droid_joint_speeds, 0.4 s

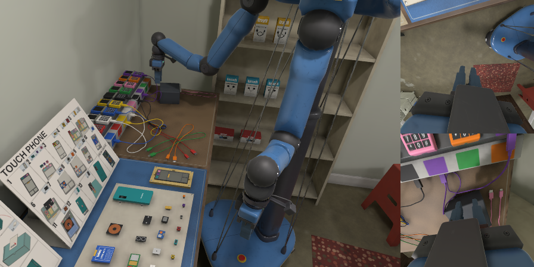R joints 50 22 84 0 -106 -27, 393 -584 106, 0 0 -100, -39 -92 0, 25. L joints 46 2 113 0 -115 -92, 324 469 112, 0 0 -100, -72 -70 0, 13. Torso joints 786. Base. Camera 656 936 792, -28 -78 -55, -96 28 8

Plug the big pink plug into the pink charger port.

[0.34, 0.14, -0.41, 0.00, 0.27, -0.34, 0.74, 0.01, 0.01, -0.01, 0.00, 0.00, -0.01, 0.86, 0.000, 0.000, 0.000, 0.000]
